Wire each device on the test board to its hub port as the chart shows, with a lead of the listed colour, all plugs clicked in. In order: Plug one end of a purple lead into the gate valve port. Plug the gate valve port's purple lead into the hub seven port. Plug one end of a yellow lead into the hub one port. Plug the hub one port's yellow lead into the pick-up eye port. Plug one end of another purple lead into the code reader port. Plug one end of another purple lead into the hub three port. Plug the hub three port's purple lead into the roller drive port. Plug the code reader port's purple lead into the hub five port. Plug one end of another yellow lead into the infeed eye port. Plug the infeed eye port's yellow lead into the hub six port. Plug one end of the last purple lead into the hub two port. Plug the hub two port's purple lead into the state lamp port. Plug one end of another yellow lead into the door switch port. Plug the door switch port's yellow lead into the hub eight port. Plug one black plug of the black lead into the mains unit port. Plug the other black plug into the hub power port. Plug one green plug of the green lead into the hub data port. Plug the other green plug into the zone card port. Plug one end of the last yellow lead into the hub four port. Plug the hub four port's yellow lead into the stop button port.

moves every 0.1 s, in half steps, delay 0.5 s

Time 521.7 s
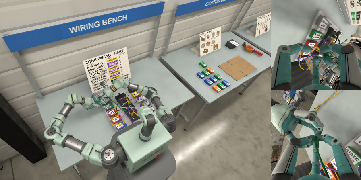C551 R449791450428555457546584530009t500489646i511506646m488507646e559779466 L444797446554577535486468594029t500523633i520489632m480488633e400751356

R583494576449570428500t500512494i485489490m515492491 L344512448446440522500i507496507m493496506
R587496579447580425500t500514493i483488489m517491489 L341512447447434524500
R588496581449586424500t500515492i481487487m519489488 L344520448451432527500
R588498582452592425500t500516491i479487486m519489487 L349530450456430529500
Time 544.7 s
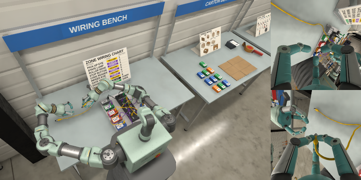C551 R430787440437570465575567500009t500488646i510506646m489507647e535767461 L402796427558573536494460592030t500523632i520489633m480489633e395750340

R653502525465608437500 L525490481467500557500
R653502525470612439500 L518492486477500540500
R653500525476614443500
R651500524481616445500
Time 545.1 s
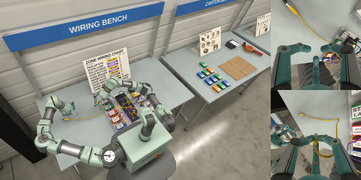C551 R454788444451583473579530447008t500489646i510507646m489507647e548764467 L406795423526595516505482598030t500523632i520489633m480489633e396737343

R651500524487618449500e574480511
R651500524491620452500e579480508
R651502524497620456500e578482505
R646506524502618458500e577480503
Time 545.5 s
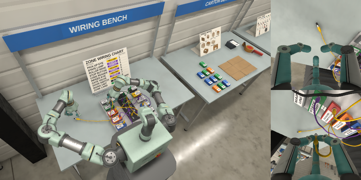C551 R477789449467593483540497408008t500489646i510507646m489507647e561760471 L409795421501600501507499600030t500523632i520489633m480489633e400728349

R630518522505602465500e578480500
R606536516506578474500e570494497
R578556511504550483500e558516493
R552572506t499514493i482491489m520487488e546534492
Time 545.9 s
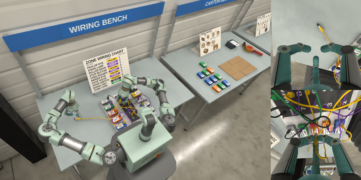C551 R500790453484598493477489403008t500489646i510507646m489507647e574757473 L409794420500600500507500600030t500523632i520489633m480489633e400728350

R531576502t499511494i485493491m517489490e528546490
R516570502t499511494m518489489
R508552499t499511494
R504532498t499511494i486493491
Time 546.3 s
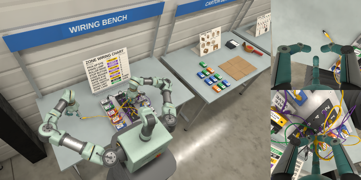C551 R517793456497600500436498423008t500489646i510507646m489507647e583755473 L409794420500600500507500600030t500523632i520489633m480489633e400728350

R501516497t500512494i486491491m518490489
R501506497
hold
hold
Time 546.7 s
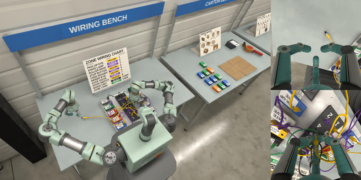C551 R522805457500600500431500428009t500488646i510507646m488507647e590762471 L409795420500600500507500600030t500523632i520489633m480489633e400728350

hold
hold
hold
hold
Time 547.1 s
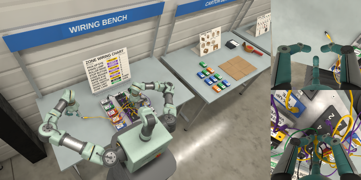C551 R522808457500600500431500428008t500488646i510506646m489507647e590764471 L409794420500600500507500600030t500523632i520489633m480489633e400728350

R499498498 L499498498
hold
hold
L501498497
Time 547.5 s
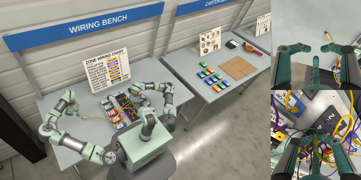C551 R522808457500600500431500428008t500488646i510506646m489507647e590764471 L409794420500600500507500600030t500523632i520489633m480489633e400728350

hold
hold
hold
L504504500500504500500
L510518504500510500500
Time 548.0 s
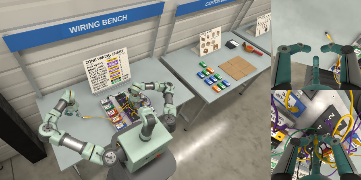C551 R522808457500600500431500428008t500488646i510506646m489507647e590764471 L409795420500600500507500600030t500523632i520489633m480489633e400728350

L523550519500524500500
L536582530500540500500
L547608541500552500500
L550616542500556500500
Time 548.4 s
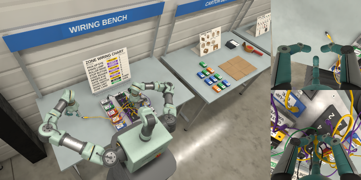C551 R522808457500600500431500428008t500488646i510506646m489507647e590764471 L409795420500600500508500600030t500523632i520489633m480489633e400728350

L542598534501548502500
L530568525501534502500
L518536512
L508514503
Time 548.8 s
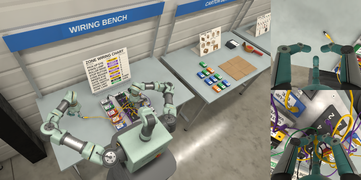C551 R522808457500600500431500428008t500488646i510506646m489507647e590764471 L413805424500600500524500597030t500523632i520489633m480489633e401733355

hold
hold
hold
R501500497 L499500503
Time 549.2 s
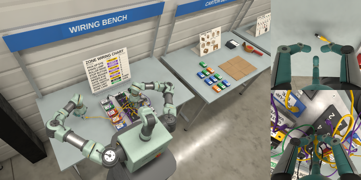C551 R522808457500600500431500428008t500488646i510506646m489507647e590764471 L418818429500600500544500590030t500523632i520489633m480489633e403740363

R501502497501500502500 L498506505
R503508497503500503500 L494520516500498500500
R505514496505500507500 L489536526500496500500
R505520496505500507500 L488550529500494500500
R505522496504500509500 L490560524500494500500
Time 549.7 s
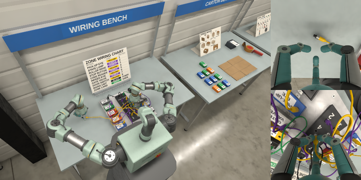C551 R522808457500600500431500428008t500488646i510506646m489507647e590764471 L418819429500600500545500589030t500523632i520489633m480489633e403741363

R503524497503500507500 L494558516502494499500
R503524497503500507500 L496552506
R501524497 L498538501
R500522496 L501526497t500496500i496502500m504502500
